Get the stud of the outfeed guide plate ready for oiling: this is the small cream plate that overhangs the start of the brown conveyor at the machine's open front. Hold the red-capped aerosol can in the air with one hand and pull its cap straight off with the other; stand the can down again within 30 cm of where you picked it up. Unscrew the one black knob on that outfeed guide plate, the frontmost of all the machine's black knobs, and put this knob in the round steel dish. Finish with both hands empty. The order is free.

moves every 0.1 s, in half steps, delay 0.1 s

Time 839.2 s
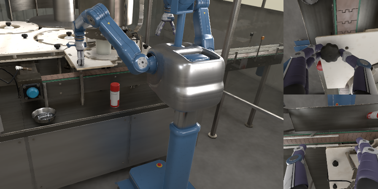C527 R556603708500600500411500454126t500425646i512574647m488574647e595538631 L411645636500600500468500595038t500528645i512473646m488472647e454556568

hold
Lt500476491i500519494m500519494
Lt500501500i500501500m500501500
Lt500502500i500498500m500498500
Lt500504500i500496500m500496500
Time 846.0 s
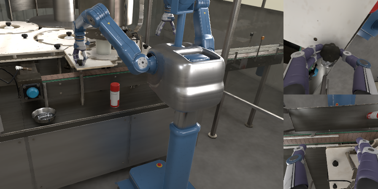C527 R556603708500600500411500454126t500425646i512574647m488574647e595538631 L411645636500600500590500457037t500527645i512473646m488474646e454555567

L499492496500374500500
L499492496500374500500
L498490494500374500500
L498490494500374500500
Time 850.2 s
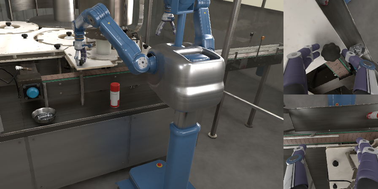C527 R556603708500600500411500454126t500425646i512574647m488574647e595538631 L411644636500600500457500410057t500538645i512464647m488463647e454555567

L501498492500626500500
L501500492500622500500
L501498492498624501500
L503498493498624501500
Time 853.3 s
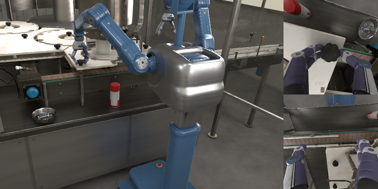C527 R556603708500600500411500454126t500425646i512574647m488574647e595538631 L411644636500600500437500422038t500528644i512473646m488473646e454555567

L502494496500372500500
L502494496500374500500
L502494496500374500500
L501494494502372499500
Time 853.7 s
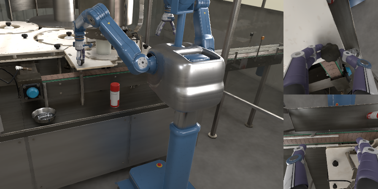C527 R556603708500600500411500454126t500425646i512574647m488574647e595538631 L411644636500600500521500402038t500528644i512473646m488473646e454555568

L501492494502372499500
L501492494500372500500
L499492496500372500500
L499492496500370500500
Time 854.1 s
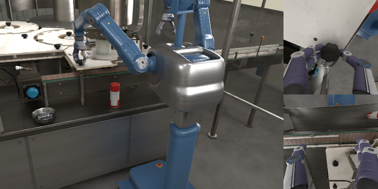C527 R556603708500600500411500454126t500425646i512574647m488574647e595538631 L411644636501600500590500456038t500528644i512473646m488473646e454555567

L499492496500372500500
L498492494500372500500
L500492493500376500500
L500492493500376500500
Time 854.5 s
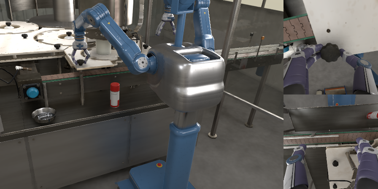C527 R556603708500600500411500454126t500425646i512574647m488574647e595538631 L411644636501600500594499534038t500528644i512473646m488473646e454555567

L500492493500372500500
L500492493500372500500
L500492493500374500500
L500490493500374500500
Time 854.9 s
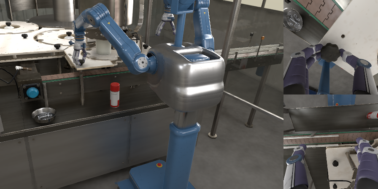C527 R556603708500600500411500454126t500425646i512574647m488574647e595538631 L411644636500600500533500594038t500528644i512473646m488473646e454555567

L501490492500400500500
L501492492500446500500
hold
hold
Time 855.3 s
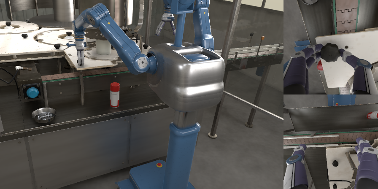C527 R555603708500600500411500454126t500425646i512574647m488574647e595538631 L411644636501600500467500594038t500528644i512472646m488473646e454555568

hold
Lt500477491i500519494m500519494
Lt500501500i500501500m500501500
Lt500502500i500498500m500498500
L501492492t500504500i500496500m500496500
Lt500507500i500492500m500492500
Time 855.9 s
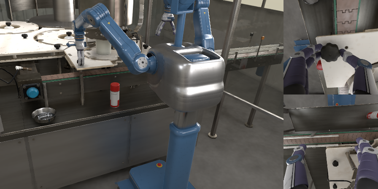C527 R556603708500600500411500454126t500425646i512574647m488574647e595538631 L411644636500600500467500594043t500531645i512470647m488470647e455555567

Lt500508501i500492500m500492500
Lt500505501i500495500m500495500
hold
L501498492500524500500
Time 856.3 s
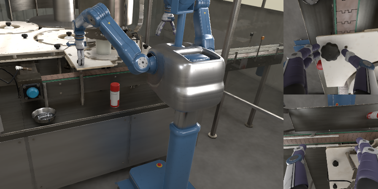C527 R556603708500600500411500454126t500425646i512574647m488574647e595538631 L411643636500600500467500595057t500538645i512463647m488463647e455555567

L503498490500572500500
L501498492500610500500
L501498492498624501500
L501498492501626502500
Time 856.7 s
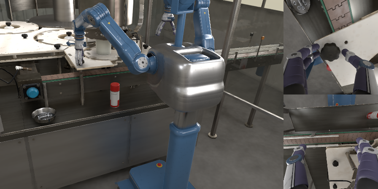C527 R556603708500600500411500454126t500425646i512574647m488574647e595538631 L411643636501600500511500599057t500538646i512463647m488463647e454555567

L503498493501624502500
L501498492500622500500
L501500492498622501500
L501500492500626500500
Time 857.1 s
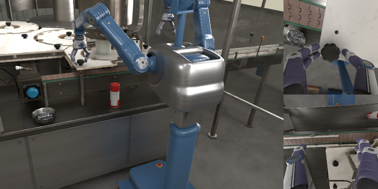C527 R556603708500600500411500454126t500425646i512574647m488574647e595538631 L411643636500600501584500554057t500538646i512463647m488463647e455555567

L501498492500626500500
L501498492500626500500
L501498492500626500500
L501498492500624500500
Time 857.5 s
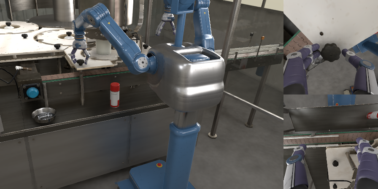C527 R556603708500600500411500454126t500425646i512574647m488574647e595538631 L411644636500600501590500457057t500538646i512463647m488463647e454555567

L501498492500626500500
L501498492500624503500
L503498493500626503500
L503498493500624500500
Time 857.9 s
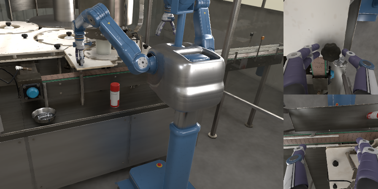C527 R556603708500600500411500454126t500425646i512574647m488574647e595538631 L411644636500600500533500406057t500538646i512463647m488463647e454555567

L501498492500626500500
L500498493500626500500
L501498492498624501500
L501498492498624501500
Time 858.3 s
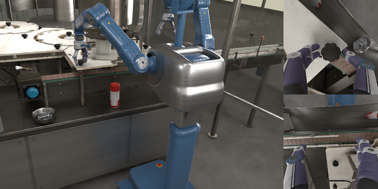C527 R556603708500600500411500454126t500425646i512574647m488574647e595538631 L411644636500600501438501422057t500538646i512463647m488463647e454555567

L501498492500624500500
L501498492500624500500
L501498492500626500500
L501498492501622502500
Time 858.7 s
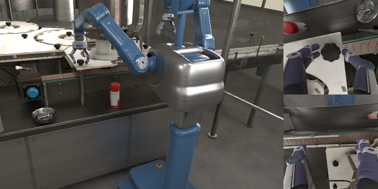C527 R556603708500600500411500454126t500425646i512574647m488574647e595538631 L411644636500600500401500489057t500538646i512463647m488463647e454555567

L503498493501624502500
L501498492498598501500
L501498492498552501500
hold
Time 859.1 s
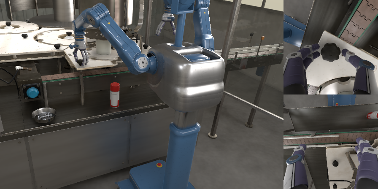C527 R556603708500600500411500454126t500425646i512574647m488574647e595538631 L411644636500600500425500566057t500538646i512463647m488463647e454555567

hold
hold
Lt500495500i500505500m500505500
hold
Lt500495500i500505500m500505500
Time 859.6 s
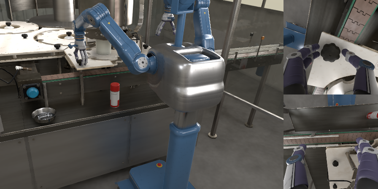C527 R556603708500600500411500454126t500425646i512574647m488574647e595538631 L411644636500600500429500571056t500537646i512464647m488464647e454555567

Lt500495500i500505500m500505500
Lt500495500i500505500m500505500
Lt500495500i500505500m500506500
Lt500499500i500505500m500506500
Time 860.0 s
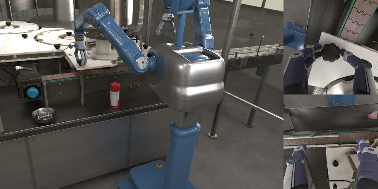C527 R556603708500600500411500454126t500425646i512574647m488574647e595538631 L411644636500600500429500571044t500531646i512470647m488470647e454555567

Li500502500m500501500
Lt500482494i500513496m500513496
Lt500465485i500525491m500525491
Lt500455475i500534485m500535485
hold
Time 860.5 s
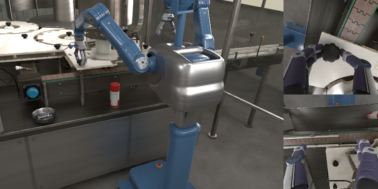C527 R556603708500600500411500454126t500425646i512574647m488574647e595538631 L411644636500600500429500571037t500528645i512473646m488473646e454555567

L501496492500472500500t500457476i500535485m500535485
L501496492500424500500
L503496490500388500500
L504494492500376500500
